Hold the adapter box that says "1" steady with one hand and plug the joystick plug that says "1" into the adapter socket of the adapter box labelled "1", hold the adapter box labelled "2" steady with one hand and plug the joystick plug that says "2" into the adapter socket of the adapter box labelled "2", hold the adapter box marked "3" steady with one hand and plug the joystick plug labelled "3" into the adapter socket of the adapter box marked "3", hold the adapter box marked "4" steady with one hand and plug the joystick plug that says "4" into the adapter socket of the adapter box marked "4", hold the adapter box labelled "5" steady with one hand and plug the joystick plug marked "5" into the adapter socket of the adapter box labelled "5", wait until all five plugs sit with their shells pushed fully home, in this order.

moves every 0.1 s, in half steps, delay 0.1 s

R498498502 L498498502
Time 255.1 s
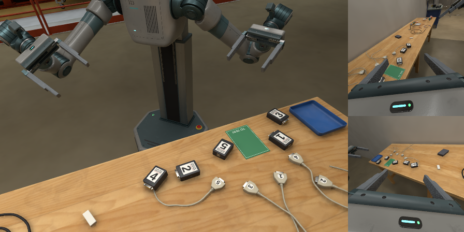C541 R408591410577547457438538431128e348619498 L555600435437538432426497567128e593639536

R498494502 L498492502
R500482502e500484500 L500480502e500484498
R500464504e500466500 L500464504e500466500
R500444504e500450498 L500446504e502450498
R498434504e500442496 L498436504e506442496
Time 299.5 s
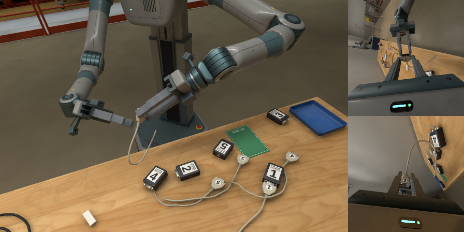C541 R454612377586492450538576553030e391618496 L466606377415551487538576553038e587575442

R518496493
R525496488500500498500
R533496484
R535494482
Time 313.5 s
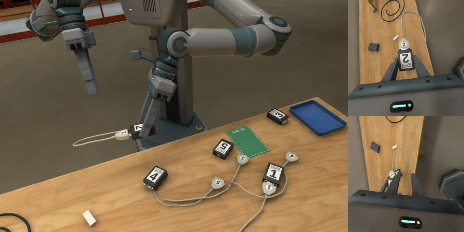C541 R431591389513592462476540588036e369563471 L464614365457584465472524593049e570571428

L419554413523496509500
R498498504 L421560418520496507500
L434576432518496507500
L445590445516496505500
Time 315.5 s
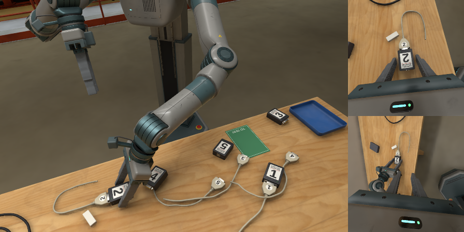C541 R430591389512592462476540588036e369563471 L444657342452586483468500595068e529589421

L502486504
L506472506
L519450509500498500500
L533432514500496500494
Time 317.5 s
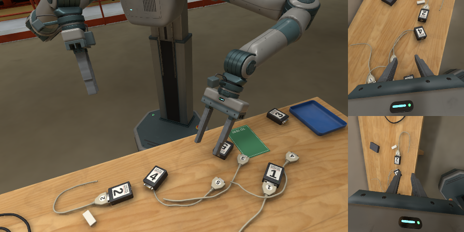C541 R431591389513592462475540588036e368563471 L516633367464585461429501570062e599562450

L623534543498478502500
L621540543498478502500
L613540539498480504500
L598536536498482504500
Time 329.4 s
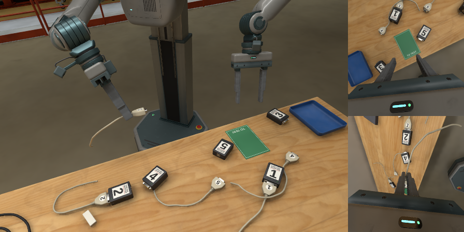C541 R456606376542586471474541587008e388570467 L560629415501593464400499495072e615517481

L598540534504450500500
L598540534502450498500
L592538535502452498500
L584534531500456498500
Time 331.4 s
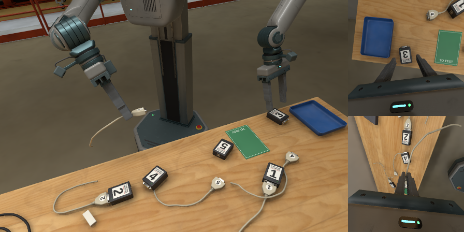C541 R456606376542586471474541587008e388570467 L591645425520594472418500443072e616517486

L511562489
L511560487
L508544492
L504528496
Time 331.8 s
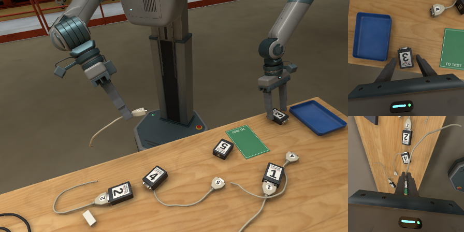C541 R456606376542586471474541587008e388570467 L593655423519594472417500444072e616524481

hold
hold
hold
L500498502500500500460
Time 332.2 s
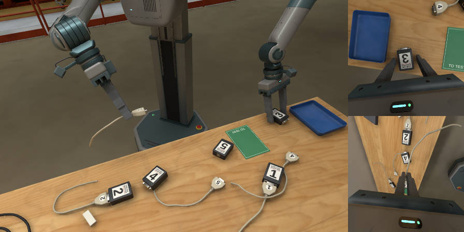C541 R456606376542586471474541587008e388570467 L594657422520594472418500443072e616527479

L500498502500500500460
L498498502500500500460
L498498502498500500490
L498496502498500500490
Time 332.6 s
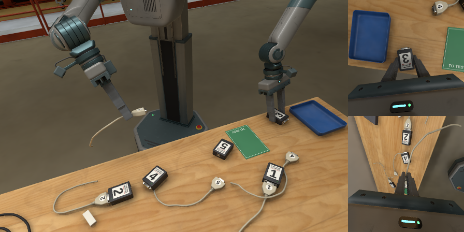C541 R456606376542586471474541587008e388570467 L594658422520594472418500443049e616527479

R498498502 L498490502500500500490
R496498502 L498482502
R490498501 L498466502500502500500
R486496501 L494452500500504500500
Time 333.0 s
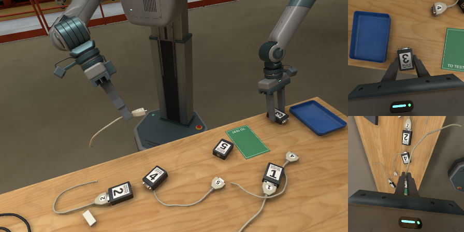C541 R456606375542586471474541587008e388570467 L594656422519594472418500443049e616526479

R480496499 L488436499500512498500
R478496499 L480424495500520498500
R476498497500502500500 L468420494502532498500
R478498497 L459418490502540496500
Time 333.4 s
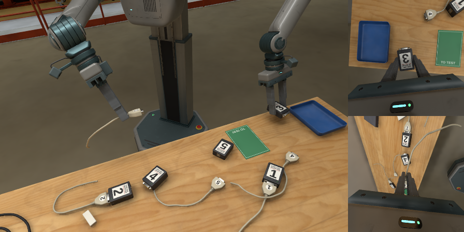C541 R453606375542586471474541587008e387570467 L592646421518594471414501450049e616520483

R478498497 L455418487502544496500
R478496497 L451418485502546496500
R478496495500500502500 L443420483502548496500
R478496495 L433426480500548496500
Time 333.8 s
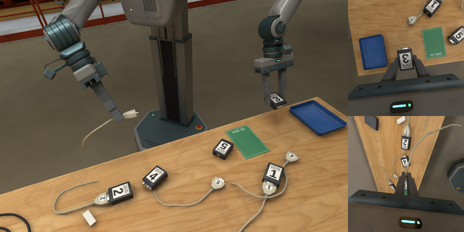C541 R450606374541586471475541588008e386570468 L584633419513594468404504473049e615511487

R478498497 L418434475500548494500
R478498497 L404440470498548494500
R480498499500502500500 L392446466498548494500
R486496499 L384450465496548494500
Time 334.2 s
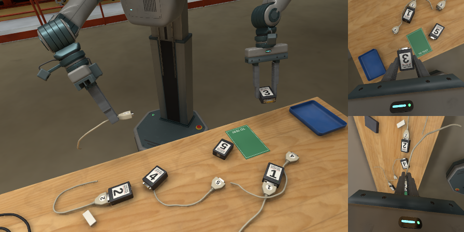C541 R446606373541587471475541588008e385568467 L570622414507594465400507500049e614507486

L382452465496548494500
R500496504 L380452463496548494500
R506498506 L382454463496548492500
R510498505 L382460465494548492500
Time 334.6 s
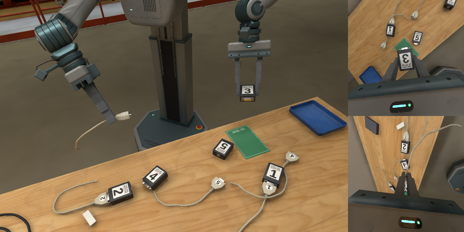C541 R445606372541587471475541588008e384568468 L551614407501593463405512527049e613514479

R510498505 L386468465492548492500
R512496507 L388474467492546492500
R512496507 L390480466492546492500
R512498507 L392484466492546492500
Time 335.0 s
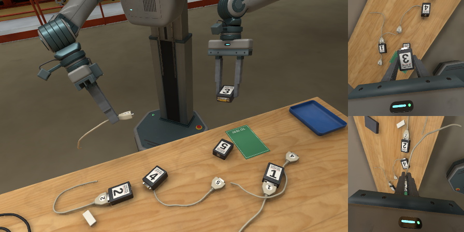C541 R447606373541587471475541588008e385568467 L532609401495592460416518552049e611532467

R512498507 L394488466489546491500
R510498507 L394490468489546491500
R510496507 L392490468487546491500e419612425
R510496507e516504497 L392490468487546491500
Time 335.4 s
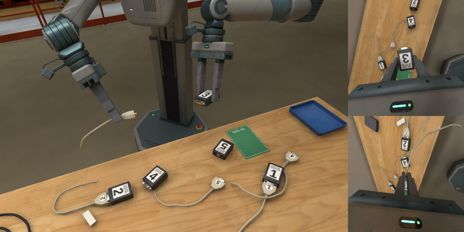C541 R449606373540587471475541588008e386569467 L515608395488590458434524571049e603557454

R512496507 L392488468487546489500
R513498509 L394490468487544489500
R512498507 L394490468485542489500
R510498507 L396490470485540491500
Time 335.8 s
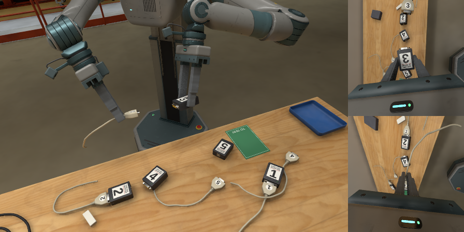C541 R451606374541587471475541588008e387570467 L497607389483588456456533584049e589571442

R510496507 L406490473488532493500
R510496505 L421490479492524494500
R508496506 L441494487494514498500
L461496492496508498500
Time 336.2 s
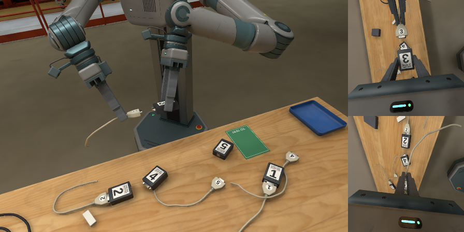C541 R453606375541587471475541588008e388570467 L482606384479586454473540588049e575577433

hold
L492496500
hold
hold
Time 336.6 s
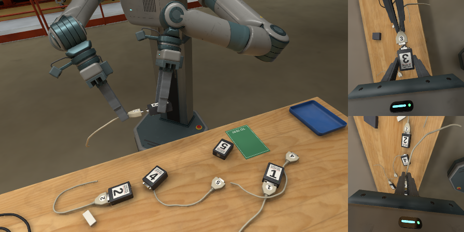C541 R454606375541587471475541588008e388570467 L479606383478586454475541588049e571579431

hold
R500498506500500502500
R504500508
R507500512
R509500512500500502500
R509500510
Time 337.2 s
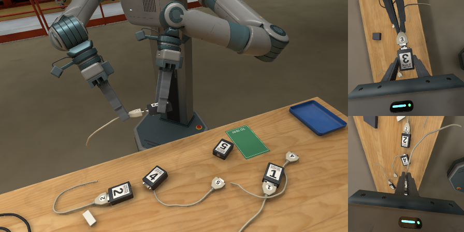C541 R454606375540587471475540588008e388570467 L479606383478586454475541588049e571579431

R510498507 L498498502
R508498508 L496498502500500502500
R508496508 L494498502
R510496507500500498500 L492496502
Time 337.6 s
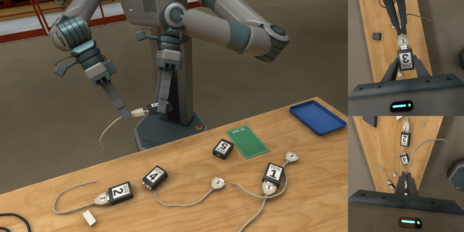C541 R456607376539588471475540588008e389570467 L479606383478586454475541588049e571579431

R512496507 L490496501
R514496507500498496500 L488496501498502504500
R517496509 L486496501
R521496509 L484496501
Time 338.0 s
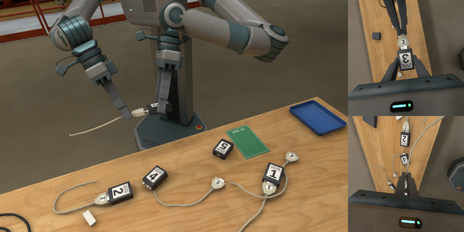C541 R456607376539588471475540588008e389571467 L479606383478586454475541588049e570579431

R523496511500496496500 L482496499
R525496511 L480496499498502506500
R527496512502496494500
hold
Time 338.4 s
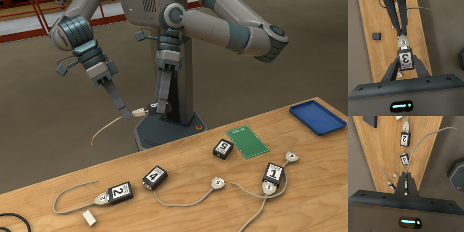C541 R456607376538588471476540588008e389571467 L479606382478586454475541588049e570579431

R529494512
hold
hold
hold
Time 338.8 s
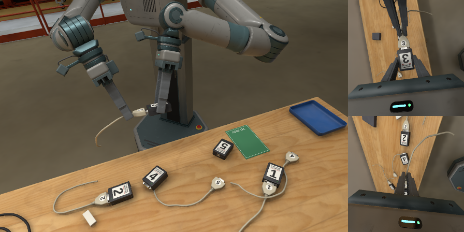C541 R457607376539588471476540588008e389571467 L479606382478586454475540588049e570579431

hold
hold
hold
hold
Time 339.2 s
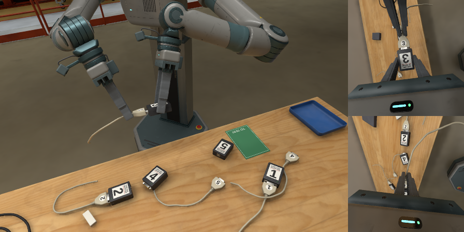C541 R457607376539588471476540588008e389571467 L479606382478586454475540588049e570579431

hold
hold
hold
hold
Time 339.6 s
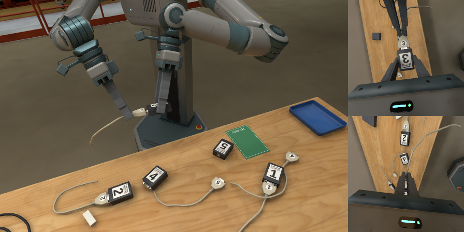C541 R457607376539588471476540588008e389571467 L479606382478586454475541588049e570579431

R523496511500496496500 L484496501
R521494509 L486496501498502504500
R514494507498496498500 L492496502498502502500
R510494505 L496496504
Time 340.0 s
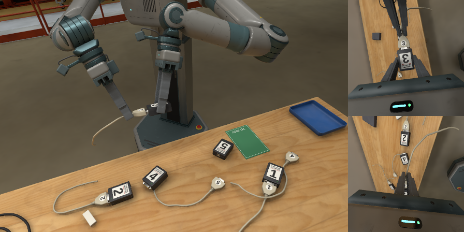C541 R457607377538588471476540588008e389571467 L479606382478586454475541588049e570579431

R506496506498496500500 L498496504500500500500
R502496504498496500528 L498496504
L498498504
L498498504
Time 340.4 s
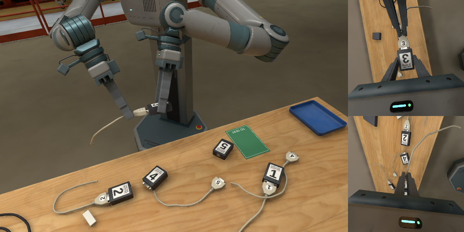C541 R457607377538588471474541588019e389571467 L479606383478586454475541588049e570579431

R496496502500500500500
hold
R494490506
R490482509
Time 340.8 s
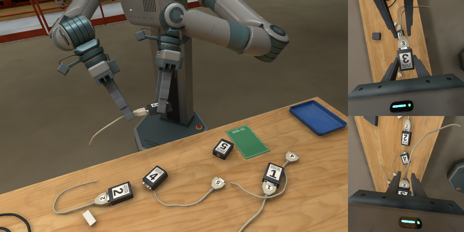C541 R457606377538588471474541587036e389570467 L479606383478586454475541588049e570579431

R479466513
R465452516
R439444522 L500498504
R417444525 L504498506500498500500
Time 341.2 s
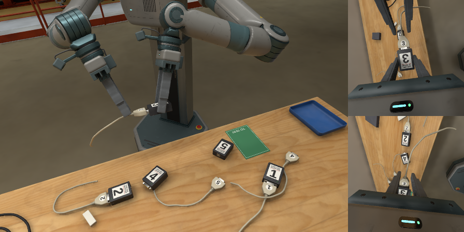C541 R454602378538588470474541587036e386569467 L479606383478586454475540588049e570579431

R396452534 L519500509502492502500
R388464541 L535504514504484504500
R394480544 L559508519508474508500
R410490543 L578512525511464509500
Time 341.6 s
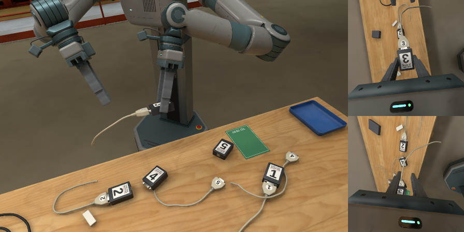C541 R439594382538587470474541587036e373567471 L481606383479586454471539587049e573578432

R438496532e457516525 L594516529513458511500
R463498522 L600516530513456511500
R483500513 L602516530515454511500
R492498506 L602516530515454509500
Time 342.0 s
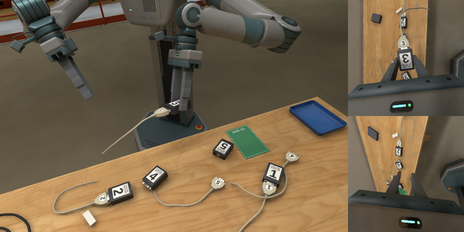C541 R427593387539587470474541587036e364570475 L495609388483588456450531581049e585575440

L602518532513452509500
L602518532511452509500
L602516532511452509500
L602516532510452507500
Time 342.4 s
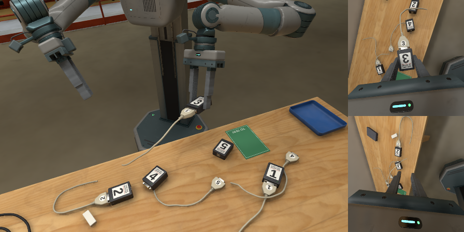C541 R426593388538588471474541587036e363570476 L513613392489590459429522566049e598566450

L602514532508452508500
L602516532508452508500
L602516532506452508500
L602516532506452508500
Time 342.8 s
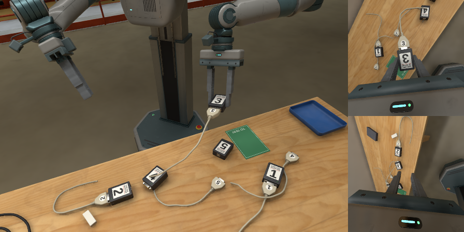C541 R426593388538588471474541587036e363570476 L530616397496592461412515545049e608547461

L602516532504450508500
L604514532504450508500
L604514532504450508500
L604514532504450506500
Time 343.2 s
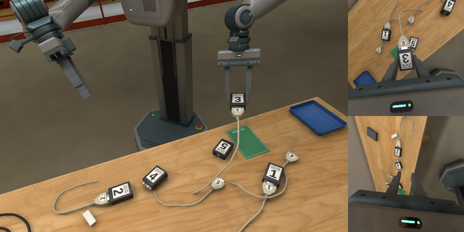C541 R426593388538588471474541587036e363570476 L547619402502593464402510519049e611523469

L602516532502450506500
L602516532502450506500
L602516532500450504500
L602518532500450504500
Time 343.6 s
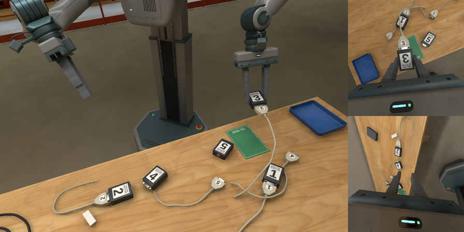C541 R426593388538588471474541587036e363570476 L564622407508594468401505491049e611511476

L596530530500450504500
L592542529498452502500
L582560525498452502500
L574576524498452502500
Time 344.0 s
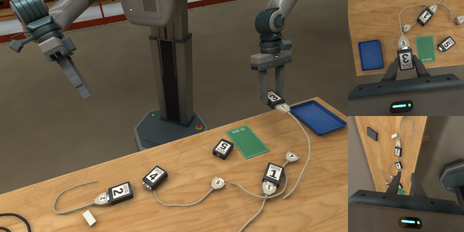C541 R426593388538588471474541587036e363570476 L580627412514595471407502463049e612507481

L559590521498456502500
L547596517496464500500
L533596514496476500500
R498498504 L519590511498484500500
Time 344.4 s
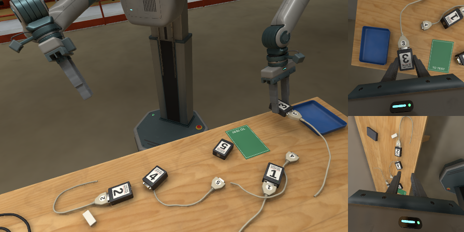C541 R426593388538588471474541587036e363570476 L591642415519595474420500440049e613515478

L508574508
L502558504
L500536504
L498518504
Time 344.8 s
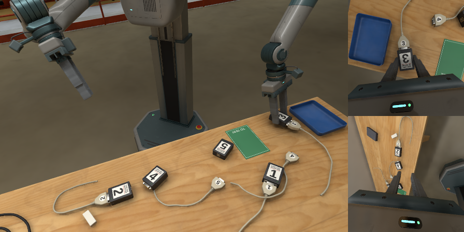C541 R426593388538588471474541587036e363570476 L594655416521595475424500435049e614525474

L498506502
L498502502500500500519
hold
hold
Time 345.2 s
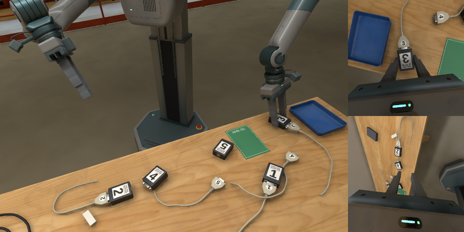C541 R426593388538588471474541587036e363570476 L594658416522594475424500435063e614527473

hold
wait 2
L498488504
L496474506
L494450506498498500500
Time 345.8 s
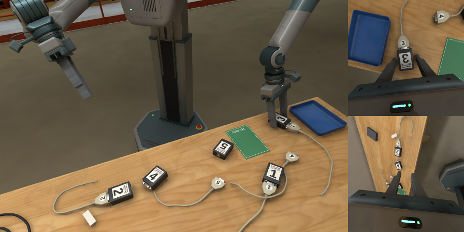C541 R426593388538588471474541587036e363570476 L593658416521594475424500435068e614527473

L490432505498494502494
L490426495498484506500
L489430485501476510500
L492444470499466514500
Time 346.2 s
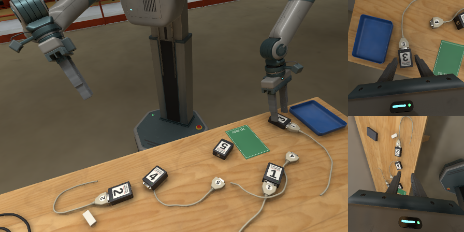C541 R426593388538588471474541587036e363570476 L592649416521594475426499432062e614521476

L494460460499460516500
L497470454499454518500
L495474452501454518500
L495478452501452516500
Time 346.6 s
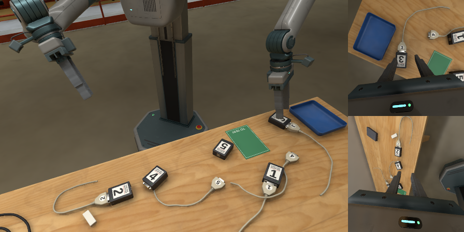C541 R426593388538588471474541587036e363570476 L592641410518596479443493418062e614519477

L493482452501452516500
L493488452501452514500
L495492450501452514500
L495496452501452514500
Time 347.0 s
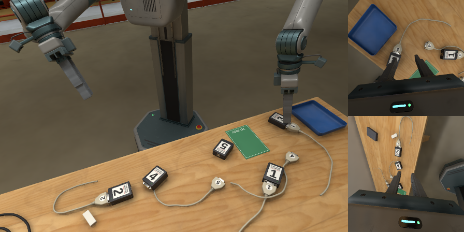C541 R426593388538588471474541587036e363570476 L591638402514598484468489406062e614524475

L495498452501452514500
L495498452503452512500
L495498450503452512500
L495500450503452512500
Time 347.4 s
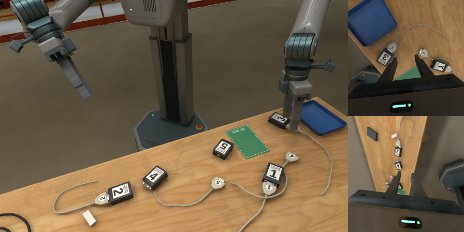C541 R426593388538588471474541587036e363570476 L590638393510599488496489401062e613531471

L495502452503452510500
L495506452505452510500
L493512452505452510500
L495514452504452508500
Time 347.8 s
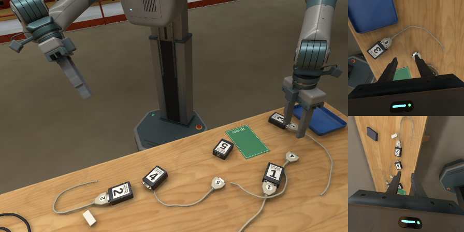C541 R426593388538588471474541587036e363570476 L590639385506600493525492403062e611540465

L495516452504452508500
L495514456506454506500
L496514462506460506500
L496510472504470504500
